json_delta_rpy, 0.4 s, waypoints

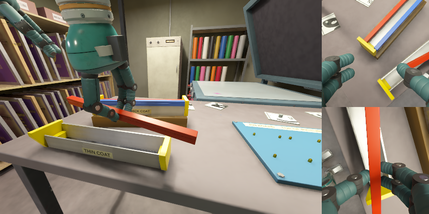R 422 87 126, 24 -5 -97, 89 -40 24, 8, tips 0 -14 144, 12 12 146, -12 12 146. L 542 294 255, 37 -42 -83, -80 -60 -5, 60, tips 0 39 145, 12 -38 147, -12 -38 146. Base. Head 0 20. Camera 201 0 216, 94 0 -34, 0 -100 0

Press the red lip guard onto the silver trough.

{"right": {"position": {"x": 1.0, "y": 72.5, "z": -22.3}, "rotation": {"roll": 0.0, "pitch": 9.9, "yaw": 11.3}, "grip": 0.00, "thumb": {"thumb_x": 0.0, "thumb_y": 27.5, "thumb_z": -16.0}, "index": {"index_x": 0.0, "index_y": -23.0, "index_z": -11.9}, "middle": {"middle_x": 0.0, "middle_y": -23.8, "middle_z": -12.9}}, "left": {"position": {"x": -0.2, "y": 0.1, "z": -0.5}, "rotation": {"roll": -0.1, "pitch": 0.0, "yaw": 0.0}, "thumb": {"thumb_x": 0.0, "thumb_y": 0.2, "thumb_z": 0.0}, "index": {"index_x": 0.0, "index_y": 0.3, "index_z": -0.3}, "middle": {"middle_x": 0.0, "middle_y": 0.1, "middle_z": 0.1}}, "base": {"forward": -0.1, "left": 0.1, "turn_left": 0.0}, "head": {"pan": -0.1, "tilt": 0.0}}
